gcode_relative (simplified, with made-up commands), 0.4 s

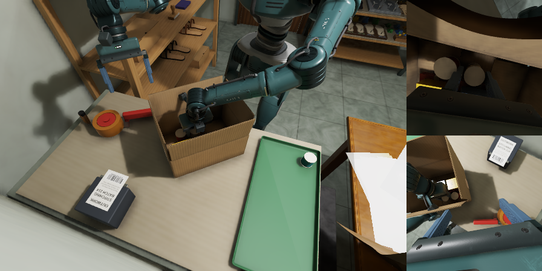R 628 -97 276, 18 36 -91, 90 -44 0, 110. L 510 47 48, -8 -19 -98, -91 41 0, 49. Base. Camera 833 405 682, -42 -41 -81, -69 73 -1

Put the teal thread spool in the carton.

T2 G91 G1 X0.3 Y-0.9 Z79.2
